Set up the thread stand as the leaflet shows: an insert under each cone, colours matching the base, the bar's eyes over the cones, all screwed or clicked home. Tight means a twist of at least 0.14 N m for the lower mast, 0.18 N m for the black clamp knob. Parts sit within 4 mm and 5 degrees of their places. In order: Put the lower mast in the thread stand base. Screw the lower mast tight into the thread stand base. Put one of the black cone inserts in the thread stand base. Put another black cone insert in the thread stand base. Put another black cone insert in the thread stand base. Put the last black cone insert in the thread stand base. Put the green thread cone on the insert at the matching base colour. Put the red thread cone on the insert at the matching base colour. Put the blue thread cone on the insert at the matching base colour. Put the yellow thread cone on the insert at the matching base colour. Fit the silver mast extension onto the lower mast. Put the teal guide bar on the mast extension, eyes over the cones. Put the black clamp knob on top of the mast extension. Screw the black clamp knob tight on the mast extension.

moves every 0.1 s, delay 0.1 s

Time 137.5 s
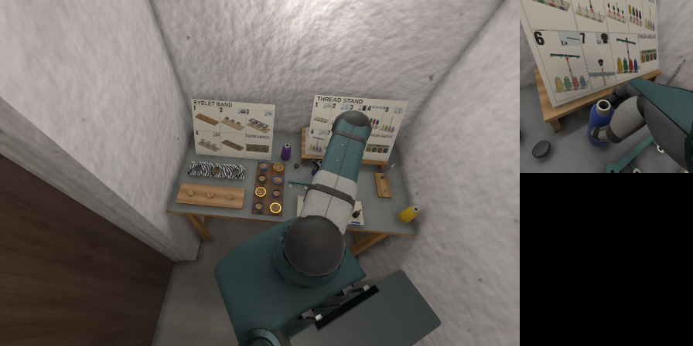C559 R577747409473584547587500550040t515518624i521572625m504573625e563618356

Rt501517497i499489498m500495499
Ri499488497m500494498
hold
hold
R502490498
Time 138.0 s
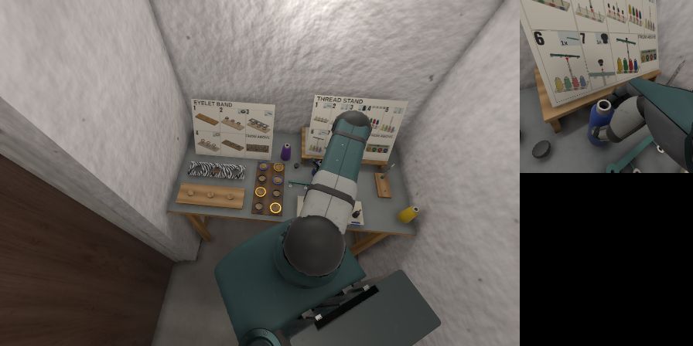C559 R577747409473584547587500550039t515518624i521572625m504572625e563618356

R505480494500501500500
R513475484500504500500
R522476473500506500500
R526479466499508499500
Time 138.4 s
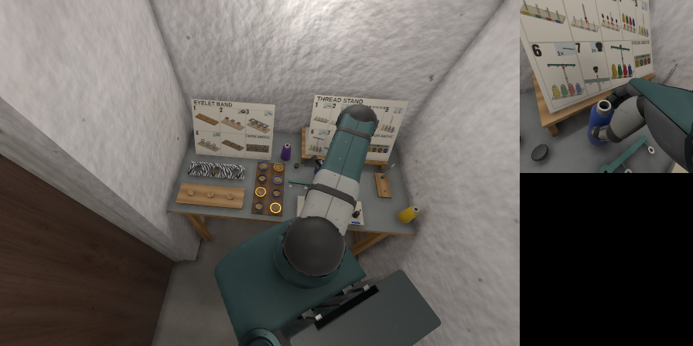C559 R582739404475584548589500546039t515518624i521572625m504572625e567608353

R528481463499508499500
R528482461499509499500
R527483459499509499500
R526484459499510499500
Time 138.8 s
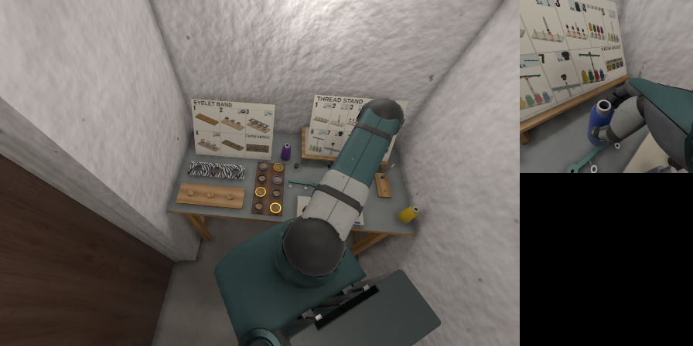C559 R594731388482585550594499535039t515518624i521572625m504572625e577599346

R525484458499510500500
R524484457499510500500
R523485456499510499500
R522486457499510500500
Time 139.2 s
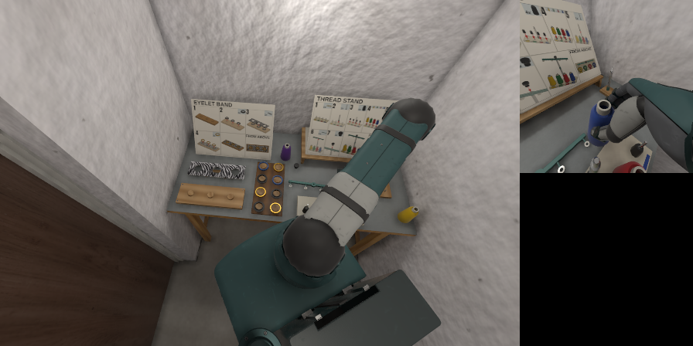C559 R604724370490585551598499520039t515518624i521572625m504572625e587592336

R519487459499510500500
R516491464499509500500
R513495470499507501500
R509501478499505501500
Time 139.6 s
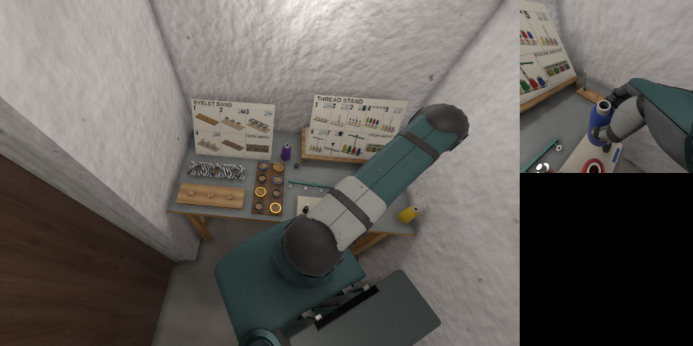C559 R612719354497586551600499506039t515518624i521572625m504572625e593588327

R505505485499503500500
R503504492
R501501497500501500500
hold
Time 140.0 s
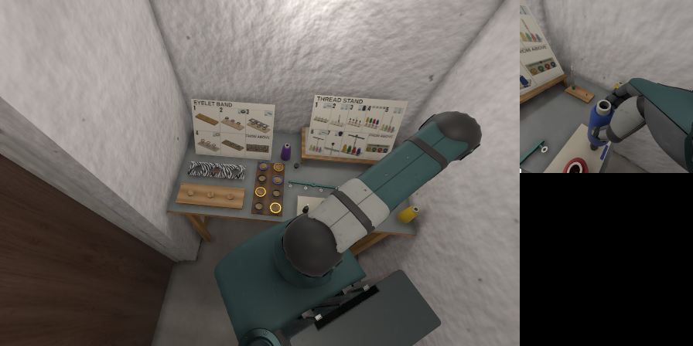C559 R614721348499586550600500502039t515518624i521572625m504572625e595589325

hold
R500503500501501500500
R500506501503502500500
R499507501503503500500
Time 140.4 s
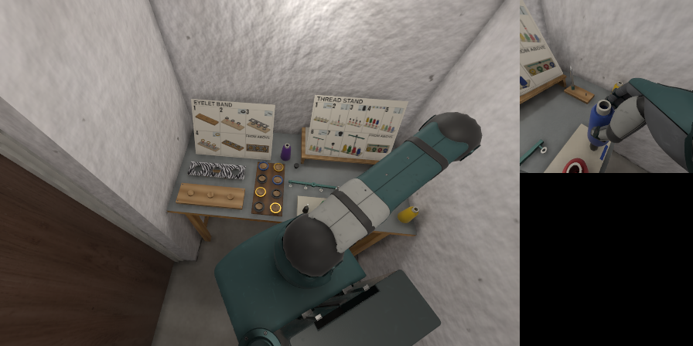C559 R614721348500586551600500501039t515518624i521572625m504572625e596591325

R499508500502502500500
R500511500501501500500
R500515500
R500522500
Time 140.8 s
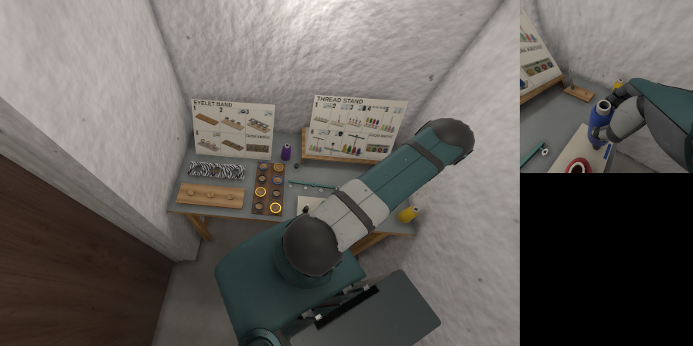C559 R614726349500584554600500498039t515518624i521572625m504572625e597597326

R500528500
R500529500
R500526499
R500519499
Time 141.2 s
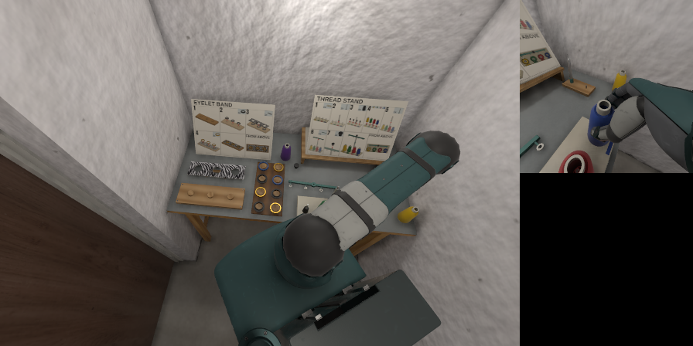C559 R614737349500584554600500499039t515518624i521572625m504572625e598609327

R500513499
R500506500t503517497m500495499
hold
hold
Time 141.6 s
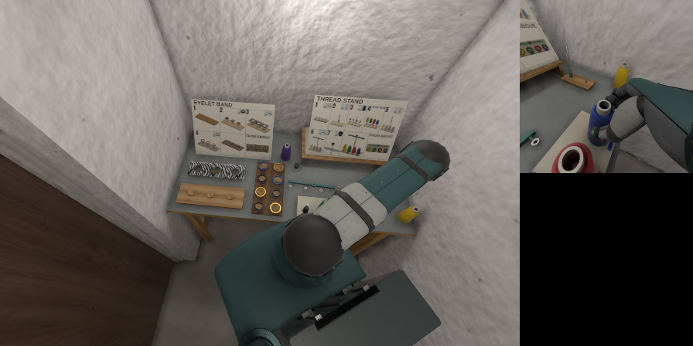C559 R614742349500584554600500499039t515518624i521572625m504572625e598613327

R500500499t501513498i499492498m500497499
Rt500504500i500497500m500499500
Rt499499500i500501500m500501500
Rt500497500i500503500m500503500
Rt500495500i500505500m500505500
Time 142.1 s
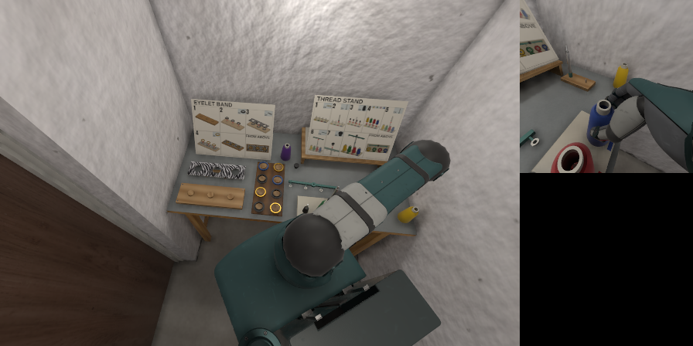C559 R614742349501584554600500498042t516516625i521573626m504573625e598613327

Rt500494500i500509500m500507500
Rt499497500i500506500
Rt499500500
hold
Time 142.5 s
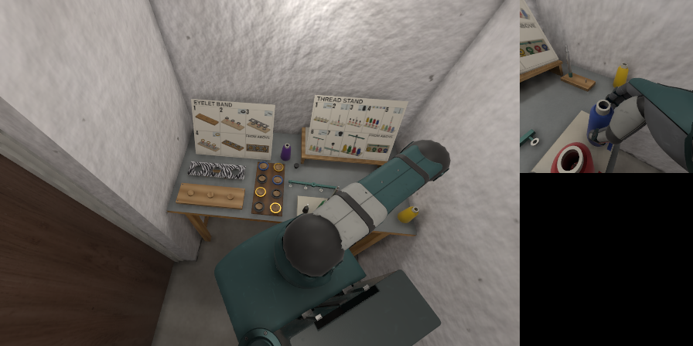C559 R614742349501584554600500498054t515512625i521581626m504580625e598613327

hold
R499491494500501500500
R499480488500502500500t500499500i500501500m500502500
R501469481498502498500
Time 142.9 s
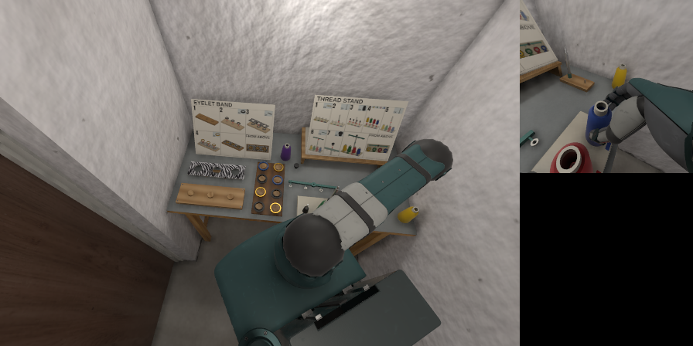C559 R614738346501584554600500497053t515512625i521581626m504581625e599609325

R504464478495499495500
R515471488492493488500i500501500
R527482502490488480500
R529491509490486475500
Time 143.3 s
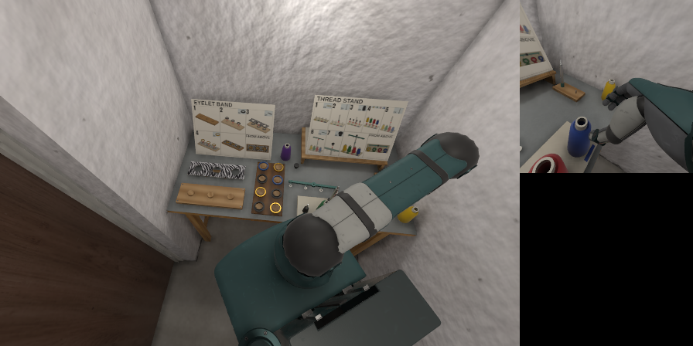C559 R621726341513588545598483507055t515512625i521582626m504582625e601599321

R524495510491487474500
R522497510489487474500
R523498511486487475500
R524499512482488479500
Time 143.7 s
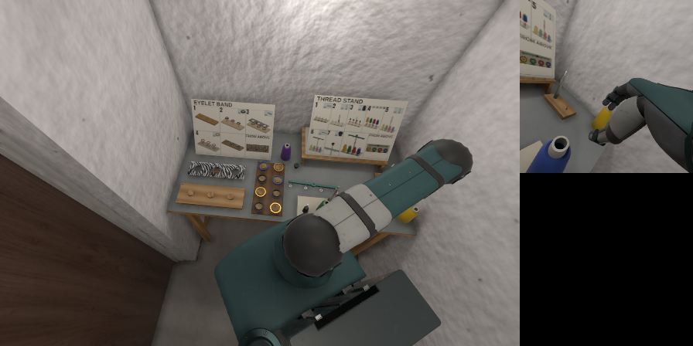C559 R632725345538586535581451531055t515512625i521582626m504582625e601606321

R526499513478488483500
R526500513475488487500
R526501512474488491500
R526501512473488497500
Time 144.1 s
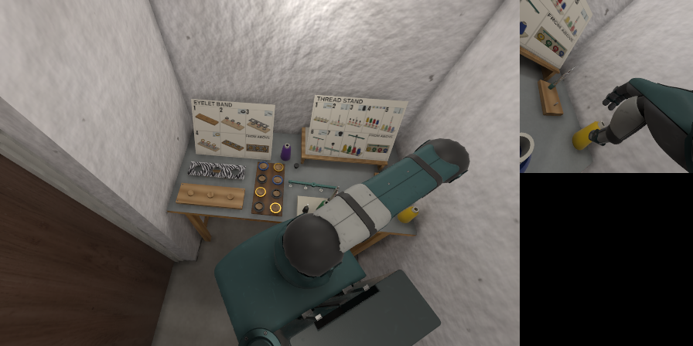C559 R644725350552585512562453563055t515512625i521582626m504582625e601604322

R525502511473488502500
R524504510474488504500
R524507508476488504500
R523510506480489502500
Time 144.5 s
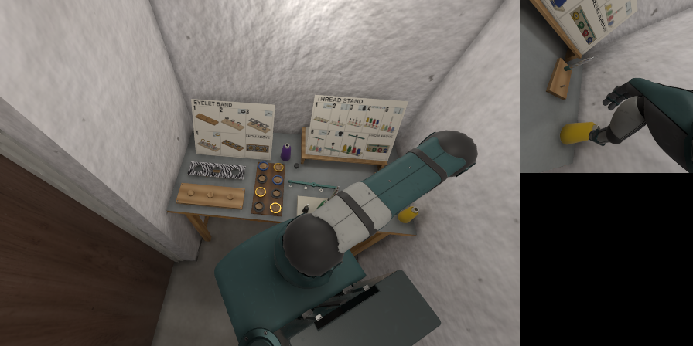C559 R655727353549586488549484586055t515512625i521582626m504582625e600599322

R521512503484490500500
R516513501489492499500
R511511499493495498500
R505507499
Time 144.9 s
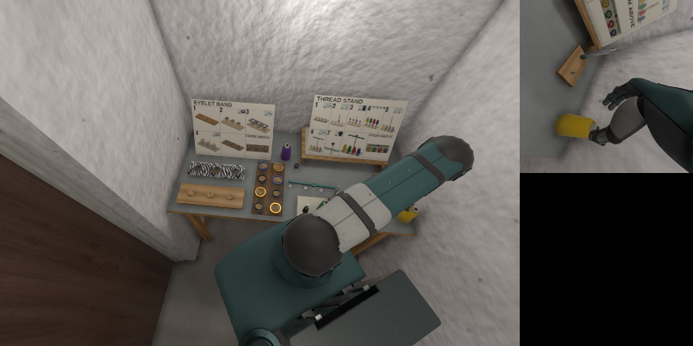C559 R662732353552583479539499592055t515512625i521582626m504582625e601603321

hold
hold
hold
R504506498
R509513496500501500500
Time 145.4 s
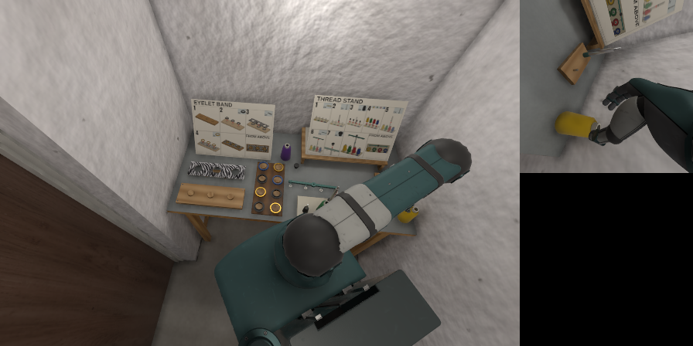C559 R663733353553582478538500593055t515512625i521582626m504582625e601606321

R512519495500502500500
R513522494500502500500
R513521494500502500500
R512518494500502500500
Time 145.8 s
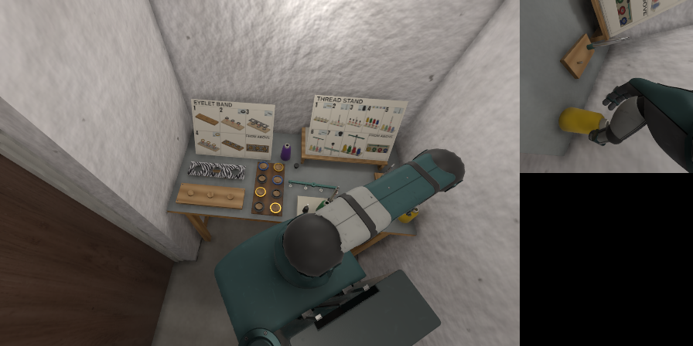C559 R669742351552582476541501591055t515512625i521582626m504582625e603616319

R509514496
R505509498500501499500
R502504499
hold
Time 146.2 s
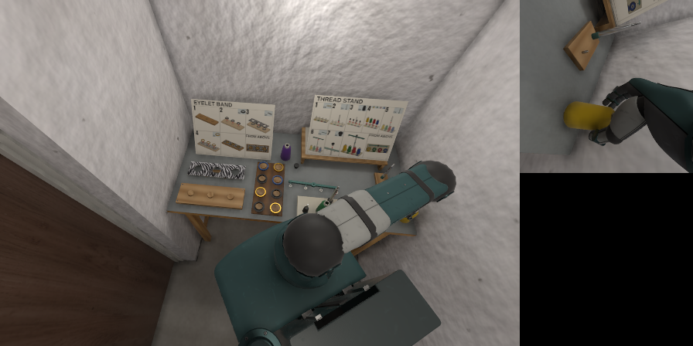C559 R672747349552582476542500591055t515512625i521582626m504582625e603622317

hold
Rt500505500i500495500m500495500
hold
Ri500495500m500495500
Rt500504500i500495500m500495500
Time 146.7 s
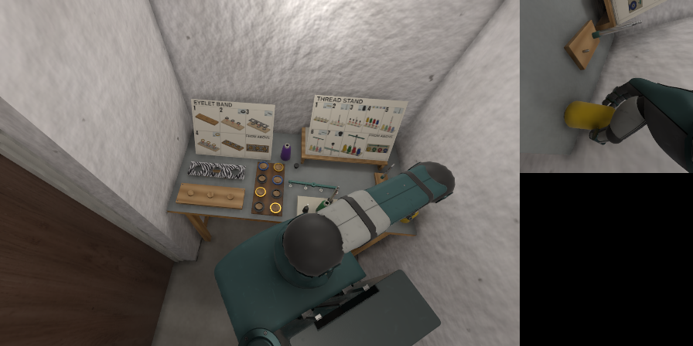C559 R672747349552582476542500591048t515515625i521578626m504578625e603622317

Rt500504500i500495500m500495500
Rt500504500i500494500m500495500
Rt500499500i500499500m500495500
Rm500495500
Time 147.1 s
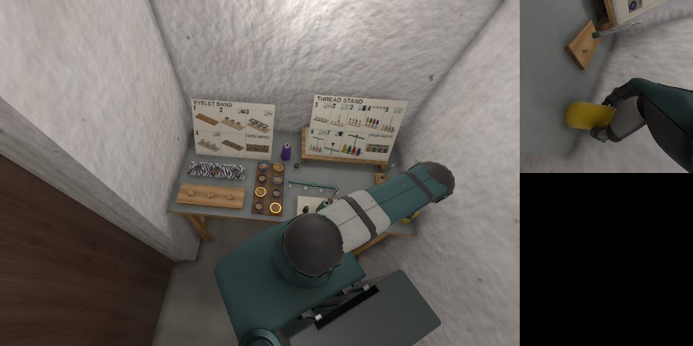C559 R672747349552582476542500591041t515518625i521574626m504573625e603622317

Rt500505499i500497499m500499500
Rt501513498i500493499m500499499
Rt501515498i500492499
R500500500t501513498m500497499
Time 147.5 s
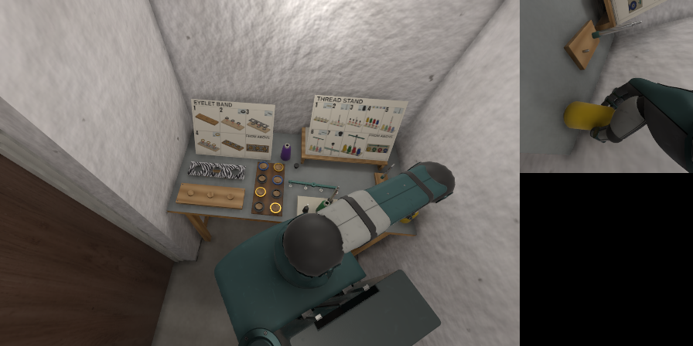C559 R672747349552582476542500591039t515518624i521573625m504572625e603622317

Ri499491498
Rt501512498m500496499
hold
Rt501513498i500491498
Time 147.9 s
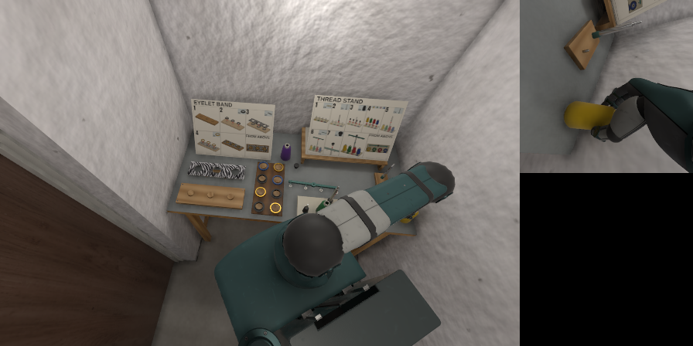C559 R672747349552582476542500591038t515519624i521573625m504572625e603622317

hold
R500498500t501514497i500490498
R498489501500500500500m501496499
R495478502t501515497
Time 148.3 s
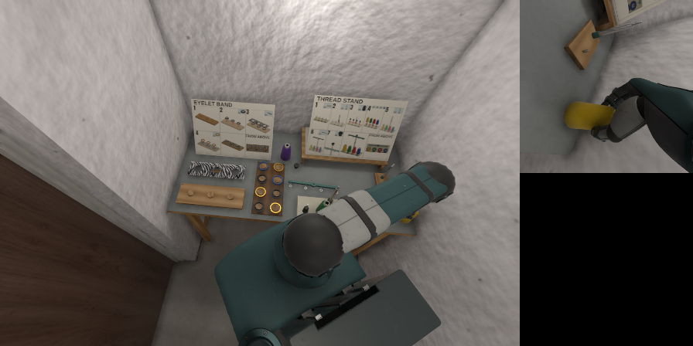C559 R672745349552582476542500591038t515519624i521573625m504572625e603620318

R484470503500498501500i499489498
R474465505500497501500t502516497m500495499
R466463506500496501500t502517497
R462465504500496501500
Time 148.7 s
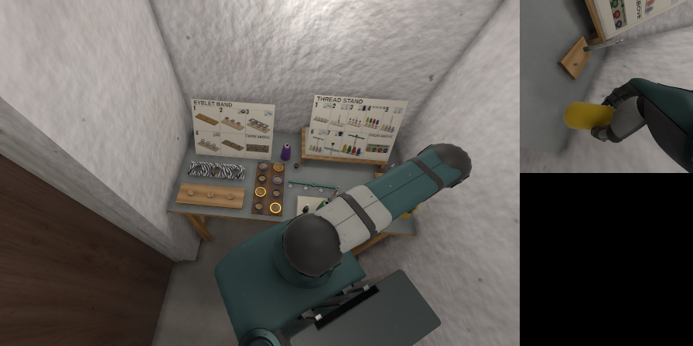C559 R662731351552582478539500592038t515519624i521573625m504572625e601602321

R459467503499496502500
R457470503499496503500
R455472503499495503500
R454474502499495502500
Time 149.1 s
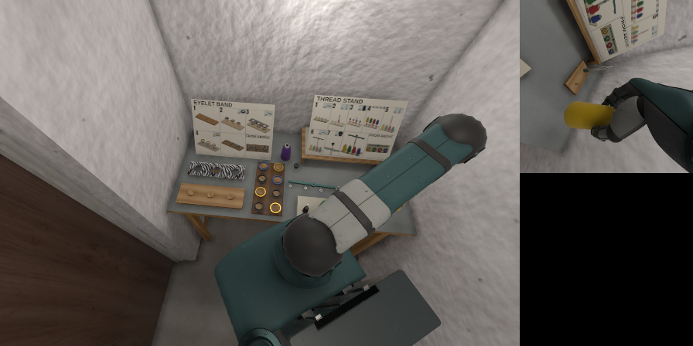C559 R643718353551584481532502595038t515519624i521573625m504572625e594585324

R452476501499494502500
R451479501498494503500
R450482501498493503500
R449484501499493502500
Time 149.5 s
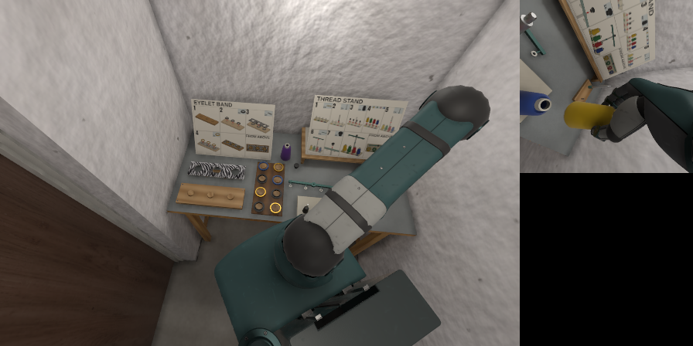C559 R622708353550585484523505597038t515519624i521573625m504572625e585573327

R448486501500492501500
R447489501500491501500
R447492501500490501500
R447495502501489500500
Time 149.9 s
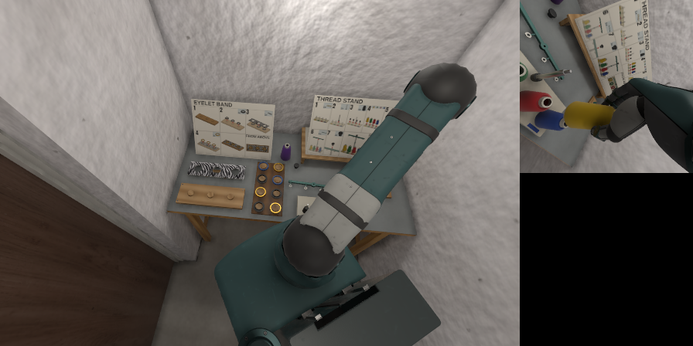C559 R600703353551585491510505599038t515519624i521573625m504572625e576567332

R446499502502488500500
R446503502502488500500
R446508501502487500500
R447513501502486500500
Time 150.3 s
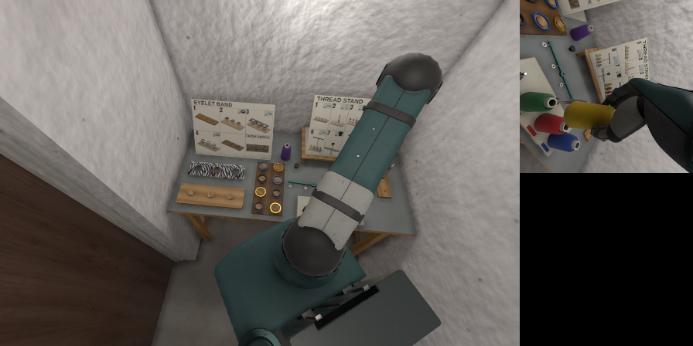C559 R577704354552585503492502600038t515519624i521573625m504572625e566571342

R451519502501486500500
R457523502501487500500
R466525501501490500500
R475525500501492501500t500516497i500488497m500495498
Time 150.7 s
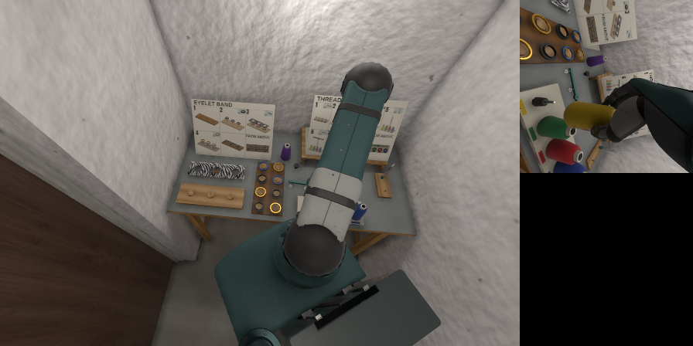C559 R560713355551585514474500596038t515519624i521573625m504572625e556585354

R484522499500495501500
R492516500
R497509500500499500500
hold
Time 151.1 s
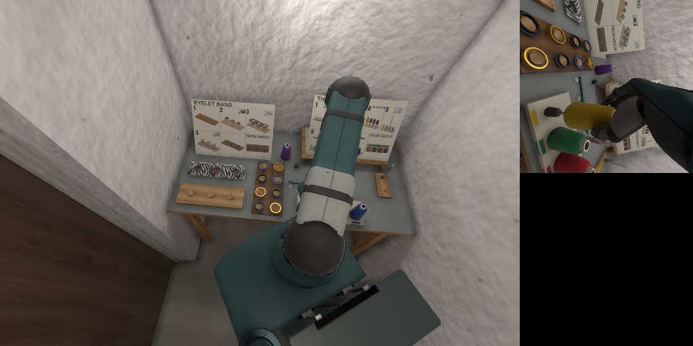C559 R555721355550585516469500595038t514519624i522572625m504571625e553595358

hold
R499499500
hold
hold
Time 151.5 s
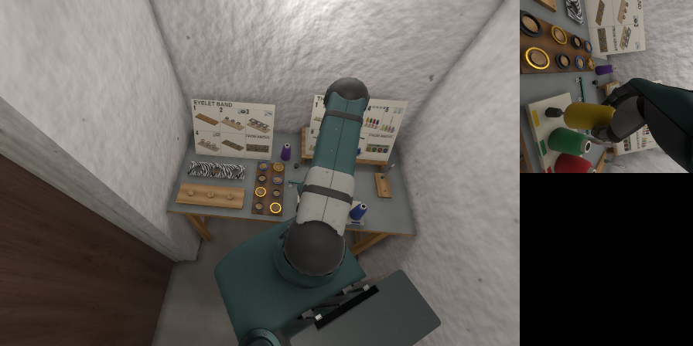C559 R555721355550585516469500595038t514519624i522572625m504571625e552595358

R500503501501499499500
R501506501502499498500
R501508501502499498500
R501509501
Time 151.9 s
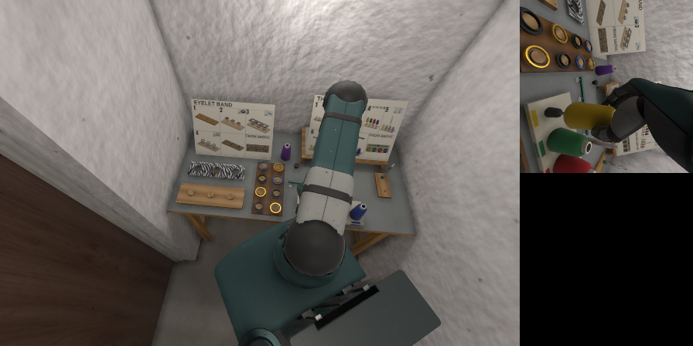C559 R555723355552583519468499595038t514519624i522572625m504571625e553599358

R500512500t502517497i499489498
R500516500
R500523500
R500527500
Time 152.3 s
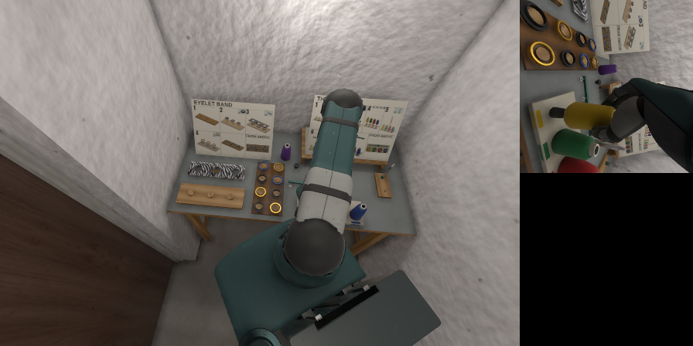C559 R555730355552583519468499595038t515519624i521573625m504571625e553607359

R499527500
R499524500
R499518500
R500512500
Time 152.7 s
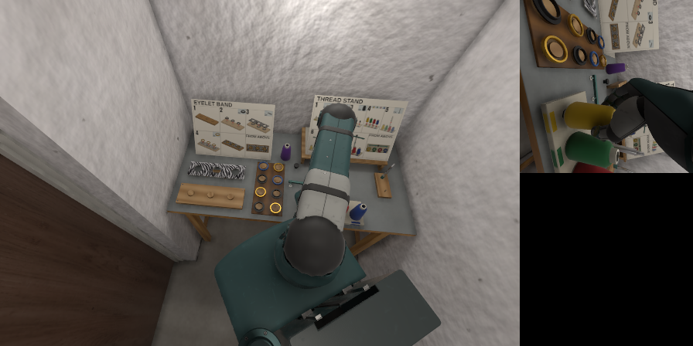C559 R555741355552583519468499595038t515519624i521573625m504571625e553617359

R500506500
hold
hold
Rt502512498i499491498m500496499
Rt500504500i500497500m500499500
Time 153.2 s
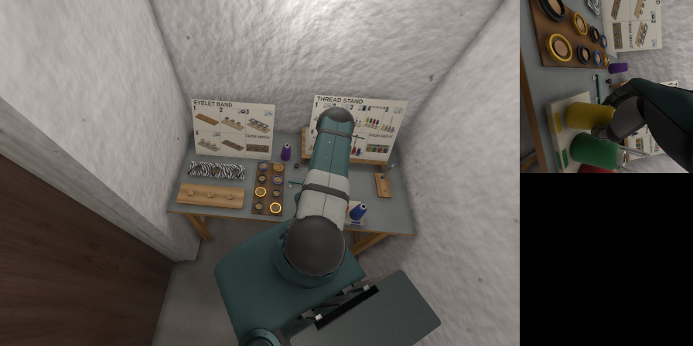C559 R555742355552583519468499595038t515519624i521573625m504571625e553619359

Rt500499500i500501500m500501500
Rt500497500i500503500m500503500
Rt500495500i500505500m500505500
Rt500494500i500508500m500509500
